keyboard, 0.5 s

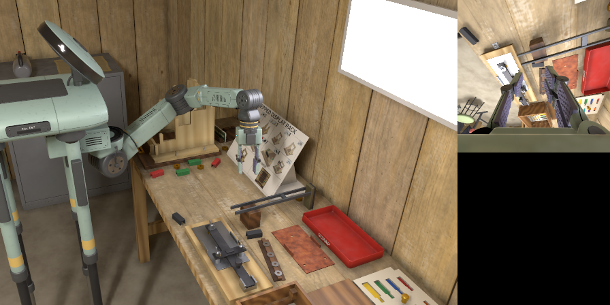R 98 815 1370, 3 98 -21, 99 0 14, 42. Base. Camera 1051, 2 48 88, 100 -4 0

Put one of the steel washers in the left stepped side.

> d31 f45 s93 i2 q1
